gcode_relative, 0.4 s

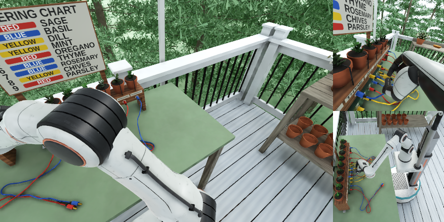R 634 200 171, 46 -18 -87, 0 -98 21, 0, tips 26 52 154, 26 79 157, 9 64 87, -14 62 78, -31 60 71. Base. Head -33 44. Camera 11 113 721, 61 -39 -69, -54 -84 0

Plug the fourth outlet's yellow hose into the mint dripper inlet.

G91 G1 X0.2 Y-2.1 Z0.5
M100 (middle) 0.0 -0.9 1.5
M100 (ring) 0.4 -0.6 1.1
M100 (little) 0.7 -1.0 1.0
M100 (base) 0.0 13.7 0.0
